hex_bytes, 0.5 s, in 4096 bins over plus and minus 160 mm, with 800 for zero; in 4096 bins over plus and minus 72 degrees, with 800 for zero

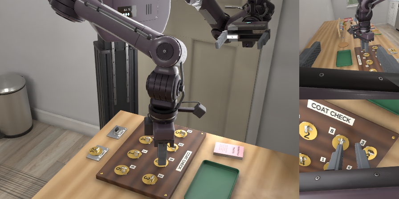R 35 616 750, 0 100 0, 4 0 -100, 23. L 256 407 996, -47 7 -88, -86 20 47, 110. Base. Camera 1518, 0 51 86, 100 -1 0

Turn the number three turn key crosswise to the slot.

6BCA258A080580C218CAA800800800800800800000800800800
